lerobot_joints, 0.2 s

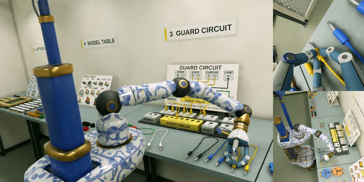R joints 29 83 -33 48 -3 88 -48, 329 -424 756, -77 -6 -64, 63 6 -77, 9, tips 0 -11 146, 12 3 146, -13 4 146. Torso joints 499. Base. Camera -553 -697 1322, 73 64 -24, 63 -77 -12
{"j1.pos": 28.8, "j2.pos": 83.5, "j3.pos": -32.8, "j4.pos": 47.8, "j5.pos": -3.1, "j6.pos": 87.8, "j7.pos": -48.3, "grip.pos": 6, "thumb_x.pos": 0.0, "thumb_y.pos": -11.4, "thumb_z.pos": 145.6, "index_x.pos": 12.3, "index_y.pos": 3.4, "index_z.pos": 146.4, "middle_x.pos": -12.7, "middle_y.pos": 3.5, "middle_z.pos": 146.1, "t1.pos": 499.4, "forward.pos": 0.0, "left.pos": 0.0, "turn_left.pos": 0.0}

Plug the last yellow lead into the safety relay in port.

{"j1.pos": 28.8, "j2.pos": 83.4, "j3.pos": -32.8, "j4.pos": 47.8, "j5.pos": -3.1, "j6.pos": 87.7, "j7.pos": -48.3, "grip.pos": 0, "thumb_x.pos": 0.0, "thumb_y.pos": -14.6, "thumb_z.pos": 145.8, "index_x.pos": 3.9, "index_y.pos": 2.1, "index_z.pos": 142.5, "middle_x.pos": -4.5, "middle_y.pos": 2.2, "middle_z.pos": 142.3, "t1.pos": 499.4, "forward.pos": 0.0, "left.pos": 0.0, "turn_left.pos": 0.0}
